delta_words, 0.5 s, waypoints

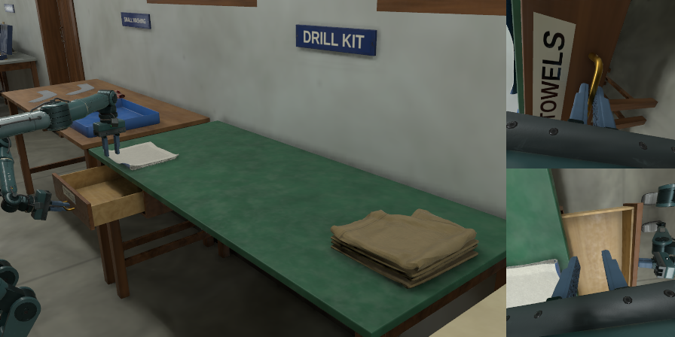R -564 609 1862, -3 100 -3, -73 -5 -68, 33. L -790 844 1889, 74 37 55, -29 93 -23, 9. Base. Camera 1519, -1 35 94, 100 4 0

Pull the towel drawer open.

R right 0 L left 15 down 1 near 13 ccw 1 close 9 B500500500
